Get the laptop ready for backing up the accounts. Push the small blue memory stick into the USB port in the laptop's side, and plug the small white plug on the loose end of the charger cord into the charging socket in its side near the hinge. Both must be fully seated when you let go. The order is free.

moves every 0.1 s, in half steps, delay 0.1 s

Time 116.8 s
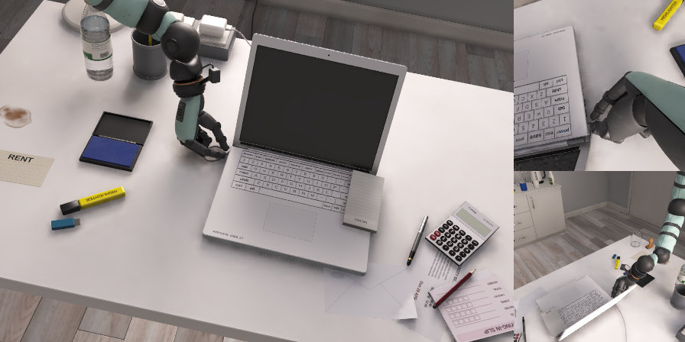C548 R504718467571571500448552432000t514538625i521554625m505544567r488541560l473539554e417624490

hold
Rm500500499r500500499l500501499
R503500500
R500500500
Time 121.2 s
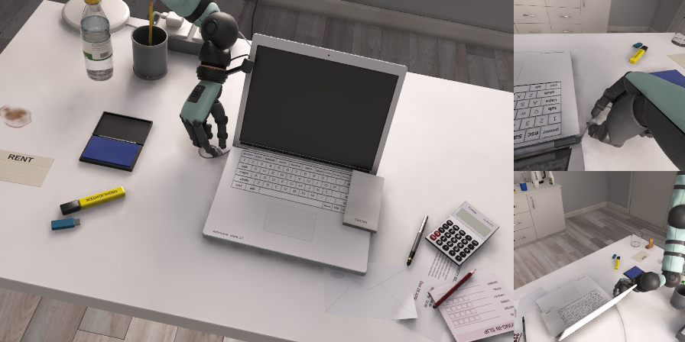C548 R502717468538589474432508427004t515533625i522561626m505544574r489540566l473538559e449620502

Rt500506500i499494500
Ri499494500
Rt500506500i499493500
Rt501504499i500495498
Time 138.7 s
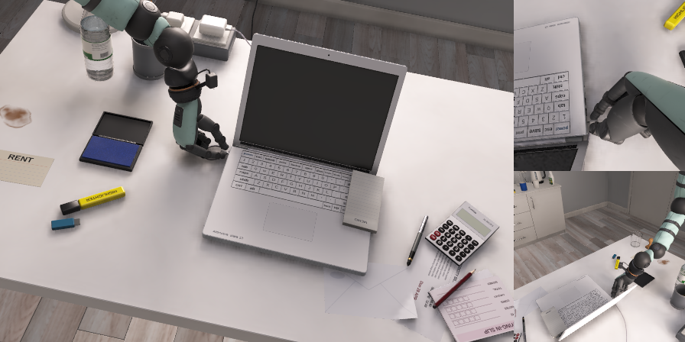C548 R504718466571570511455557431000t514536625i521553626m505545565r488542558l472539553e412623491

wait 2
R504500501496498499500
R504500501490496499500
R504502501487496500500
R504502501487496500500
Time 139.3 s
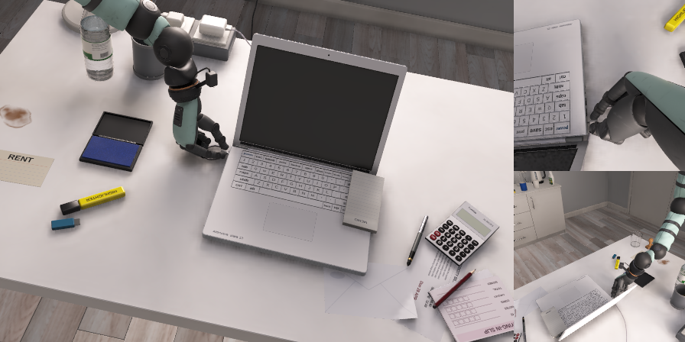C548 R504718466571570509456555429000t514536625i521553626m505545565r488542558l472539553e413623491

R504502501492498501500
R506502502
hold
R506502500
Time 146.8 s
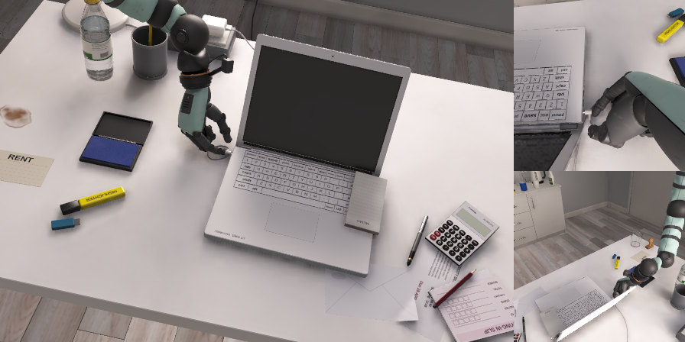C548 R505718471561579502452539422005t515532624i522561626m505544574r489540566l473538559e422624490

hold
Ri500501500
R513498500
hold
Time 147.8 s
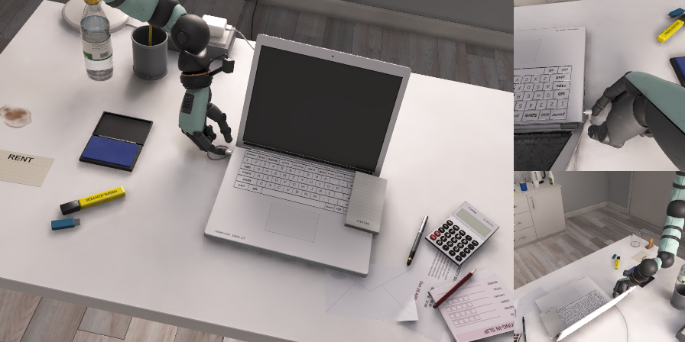C548 R505718471561579502452539422006t515532624i522562626m505544574r489540566l473538559e422624490

R513498498i500499500
hold
hold
R513498500
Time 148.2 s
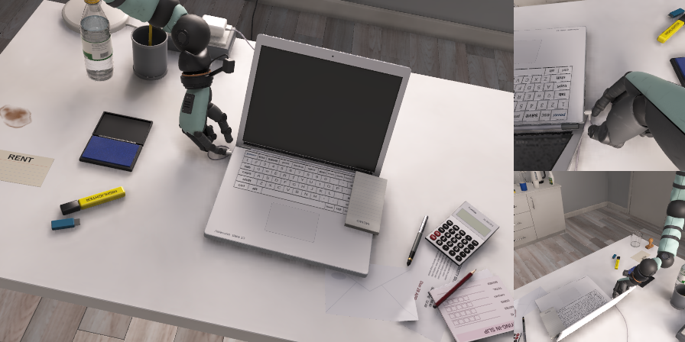C548 R506718471561579502452539422005t515532624i522561626m505544574r489540566l473538559e422624490

hold
R513496500i500500499
hold
R513498498
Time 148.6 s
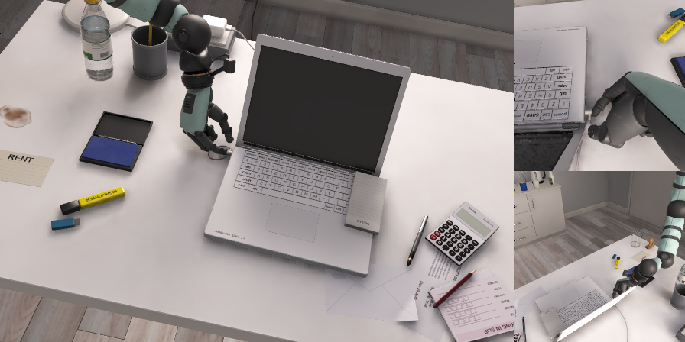C548 R506717471561579502452539422005t515532624i522561626m505544574r489540566l473538559e423624490

hold
Ri500499500
Ri500499500
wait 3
R506498500
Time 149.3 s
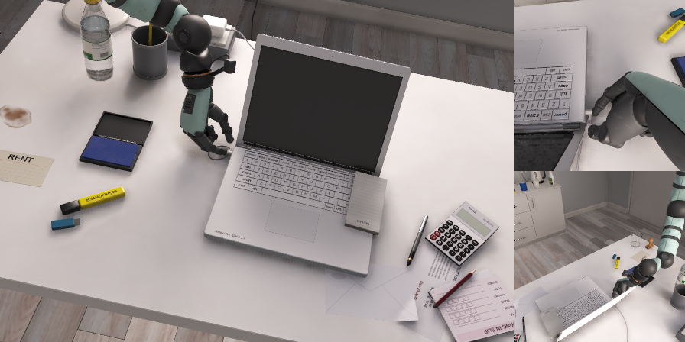C548 R506718471561579502452539422006t515532624i522561625m505544574r489540566l473538559e423624491

R499498502i500498501
R487494502
R475486502
R458472491i500500499
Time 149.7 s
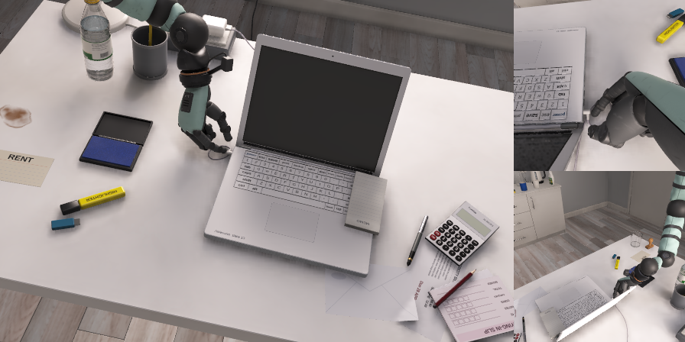C548 R504716471562579503452540422005t515532624i522560626m505544574r489540566l473538559e421624490

R451460477
R449454470
R454452471i500501500
R463462476
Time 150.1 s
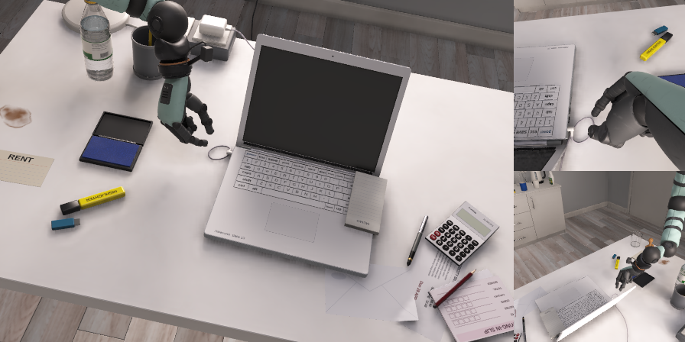C548 R494708467561579503452540422005t515532624i522560625m505544574r489540566l473538559e409622486

R473474482
R487486491
hold
hold
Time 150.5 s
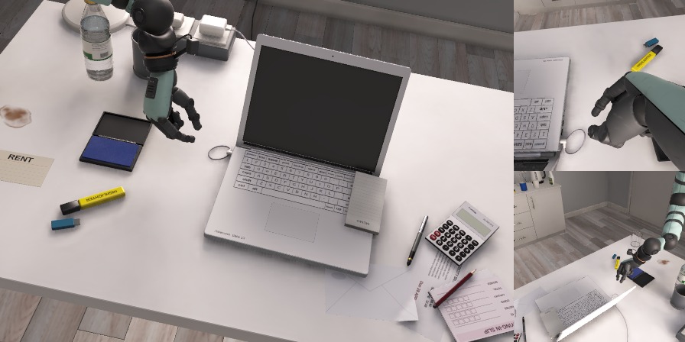C548 R489703463561579503452540422005t515532624i522561625m505544574r489540566l473538559e400620484

hold
Rt500496501i501507502
Rt500482502i502521503
Rt500467501i503534501
Rt500463498i503535498
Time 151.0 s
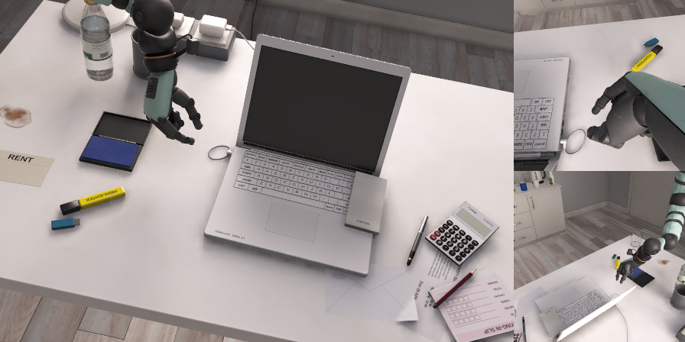C548 R489703464562579503452540422015t515526626i522569627m505544574r489540566l473538559e401620484

Rt500473496i502523496
hold
hold
hold
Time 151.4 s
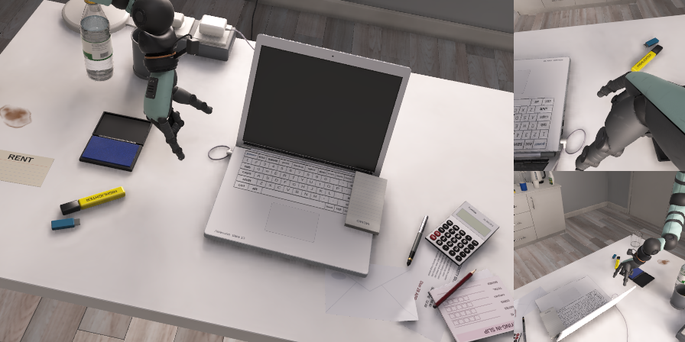C548 R489703464562579503452540422069t515490623i526604625m505544574r489540566l473538559e401620484

hold
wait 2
R507508482502496504500t500507501i499494501
R513518464503490508500t500511501i499490501
R517524452504486511500t500513501i499489501
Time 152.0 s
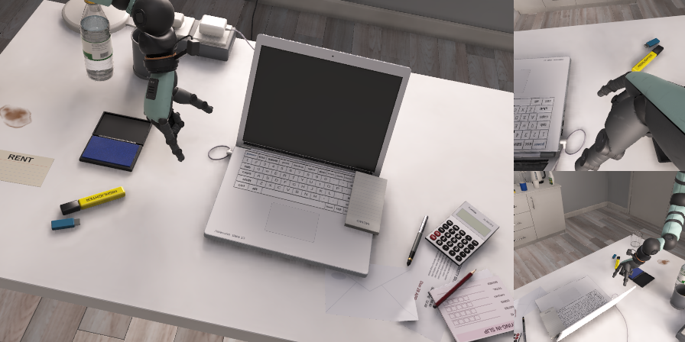C548 R489704462560580504453539421069t515489623i526603625m505544574r489540566l473538559e401621486

R517528446502484513500t500511498i499490498
R518528442502482513500t500511492i499490493
R511526435504482511500t500511488i499490489
R504526427505480512500t500510487i499490487
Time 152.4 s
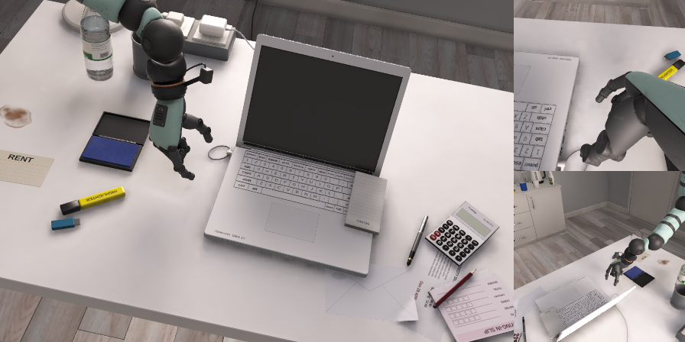C548 R493710451552584513459538417044t515506622i524587623m505544574r489540566l473538559e408622495

R493522423505480510500t500510492i499491491
R483512422505480507500t500510496i499491495
R470508424505480504500t500501500i500501500
R461502425504480501500t501506498i500494498m500500499r500500499l500500499
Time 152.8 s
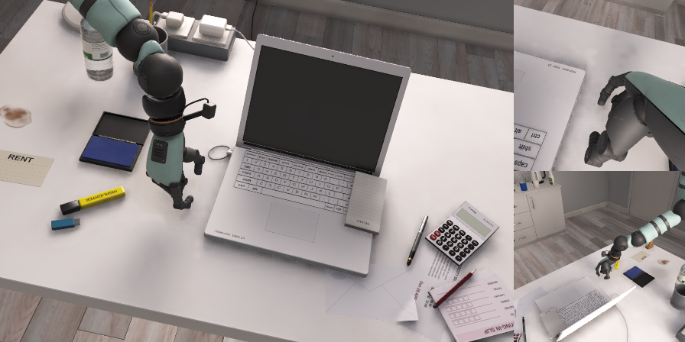C548 R491714435543587524470539413025t515519609i523574610m505544574r489540566l473538559e419624496

R450500426503480500500t501502500i500497500m500500501r500500501l500500501
R437500433500480497500t501502499i500497499m500500501r500500501l500499500
R429500439498480493500t500497500l500500501
R418502451497482492500t500501500i500499500
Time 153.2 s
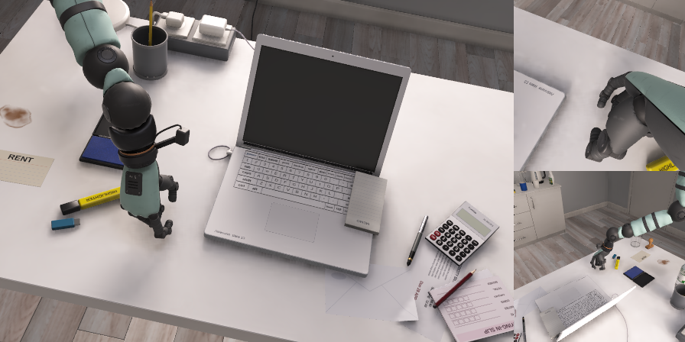C548 R481715420539586532484541410019t516523608i523571609m505544574r489540566l473538560e425624493

R412500459493484489500t500503499i500496499m500500499r500500499l500500499
R407500470491484489500t500509498i499491497m500500497r500500497l500500497
R405500479486484488500t500501500i500500501m500500499r500500499l500500499
R407500489482486490500m500500501r500500501l500500501
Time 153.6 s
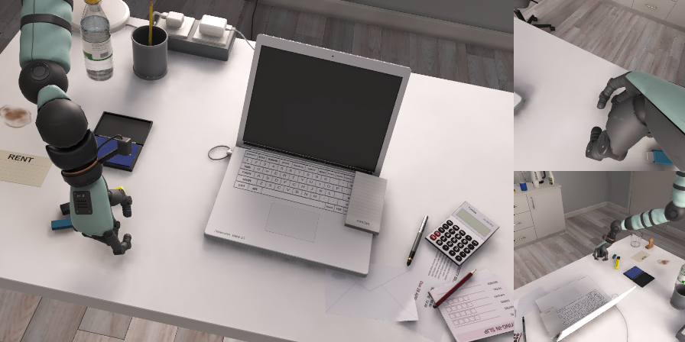C548 R462715411541585534500537407015t516525607i523566608m505544573r489540565l473537558e426624490

R405500500477488490500
R407500513475490489500
R409500517475490489500
R415500517475490492500
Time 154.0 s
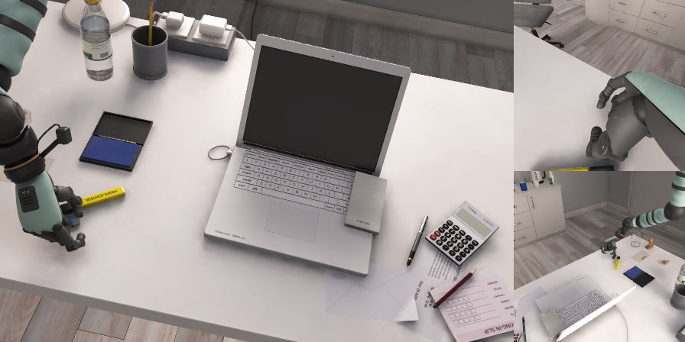C548 R442715410545586524512521403017t516524608i523569610m505544574r489540566l473537559e424624488

R433500514481494494500
R457500510488496495500
R480500504494498498500
hold
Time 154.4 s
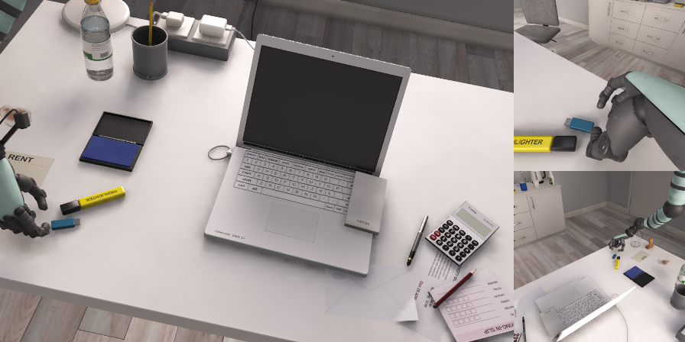C548 R428715413548586513518505402017t516524608i523569610m505544574r489540566l473537559e420624485

R502502501
hold
R504504501
R517512504
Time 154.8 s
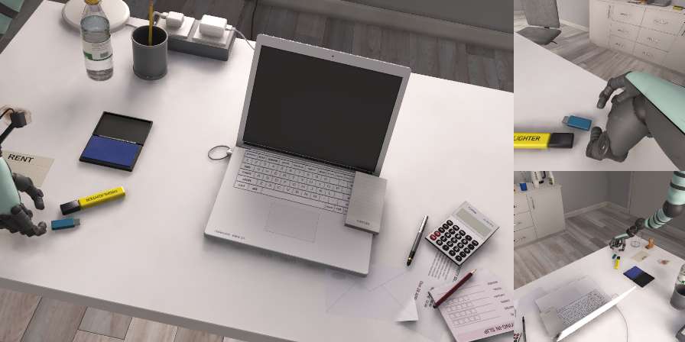C548 R427715413549587513518504402017t516524608i523569610m505544574r489540566l473537559e419624484

R525520508
R523526507500498500500
R515526505
R507522501
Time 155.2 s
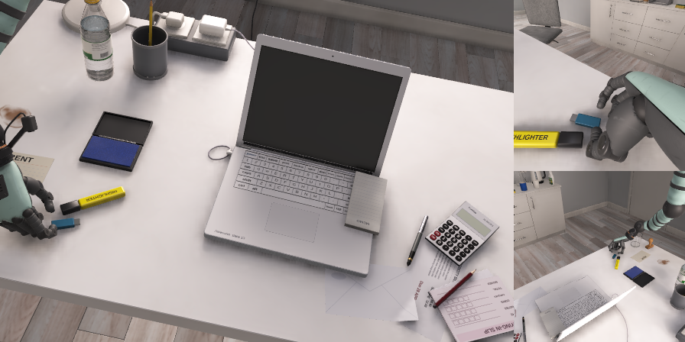C548 R431719414549586513518504402017t516524608i523569610m505544574r489540566l473537559e420624484

R503518503
hold
R498502499
Rt499499500
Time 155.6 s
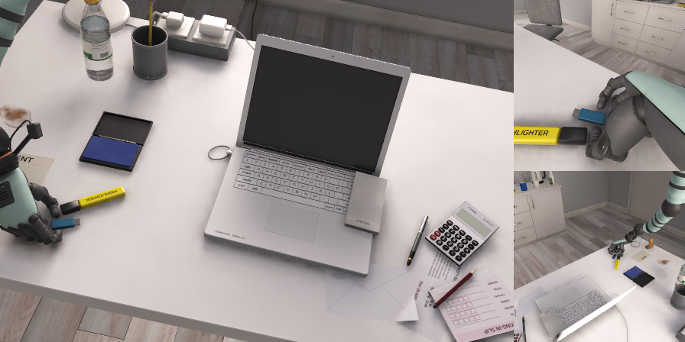C548 R432722414548586513519504402017t516524608i523569610m505544574r489540566l473537559e418623482

hold
Rt500503500i500497499
Rt500505501i500495500
Ri500495500
Rt499503500i499495500
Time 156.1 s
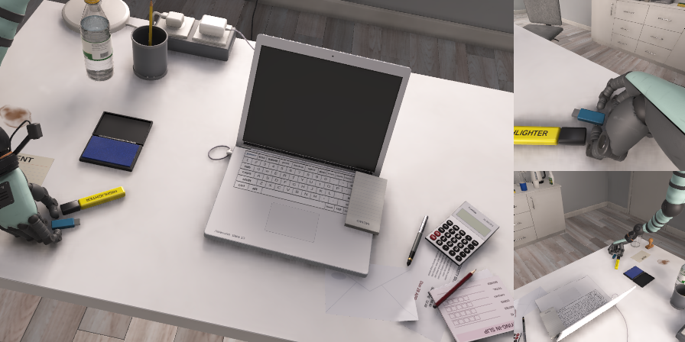C548 R432722414548587513519504402014t516526608i523567609m505544574r489540566l473537559e418623482

Ri499495500
Ri499495500
Rt500502500i500495500
Rt500503500i500495500
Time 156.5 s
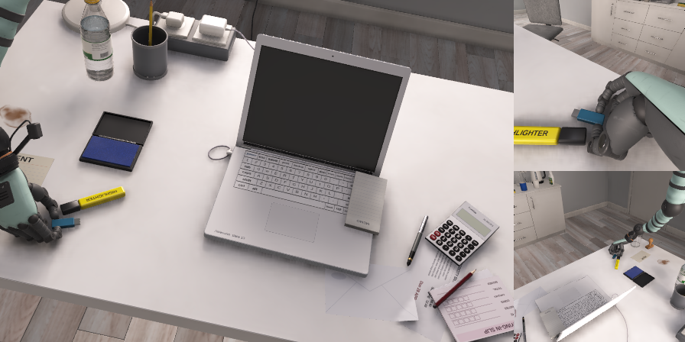C548 R432722414548587513519504402008t516529608i522560610m505544574r489540566l473537559e418623482

Rt500502499i500497498
Rt500507497i499493495m500500497r500500497l500500498
Rt501511495i499490493
Rt501508497i500493496m500500497r500500497l500500497
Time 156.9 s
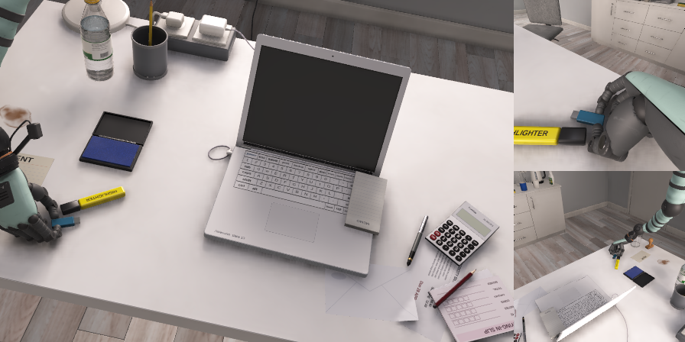C548 R432722414548587513519504402006t516529608i522558609m505544574r489540566l473537559e418623482

Rt501504499i500496498m500500497r500500497
Rm500500497r500500497l500500498
Rm500500497r500500497l500500498
Rm500500497r500500497l500500498
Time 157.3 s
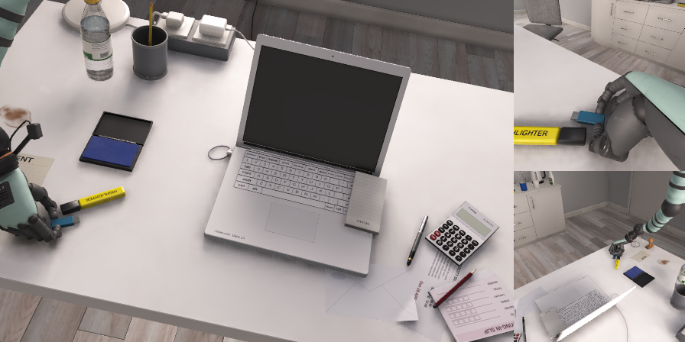C548 R432722414548587513519504402006t515530607i522558609m505544569r489540561l473537556e418623482

hold
R500494500m500500497r500501497l500501498
R500476500
R508456499502502501500m500500497l500501498
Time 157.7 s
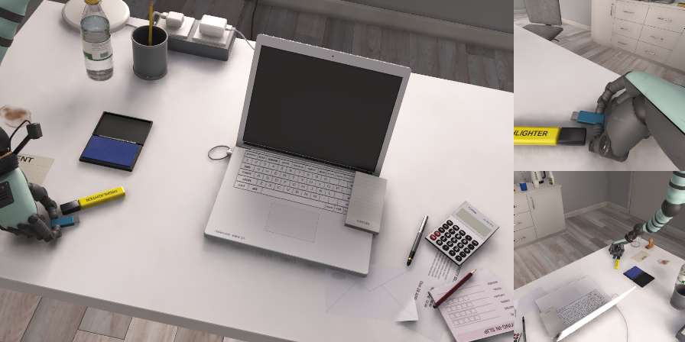C548 R432722414548587513519504402006t515530607i522558609m505544566r488540558l473538554e418623483

R531444495510504503500m500501498r500501499
R557446491517504504500r500502499l500501499
R575464486523506507500t501506498i499494497l500501499
R584480485525508508500t501508498i499492496l500501499
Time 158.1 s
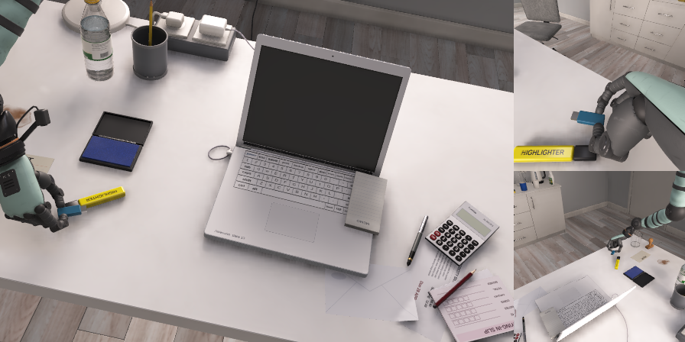C548 R438711413547587518516512402006t515530607i522558609m505545563r488542556l473539552e426624491

R590486484526510509500t502509497i500491495
R593486487525510511500t502510496i499490494
R592486500521510513500t502511496i499489493
R585488520514512515500
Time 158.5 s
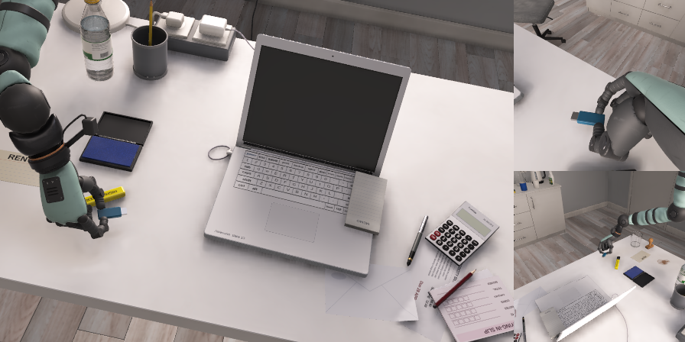C548 R457707411542585532508532405006t515531607i522558609m505545563r488543556l472540551e426624493

R579490533508512515500t503513495i499486492
R577490537505512515500
R575488535504512514500
R569492543501510514500
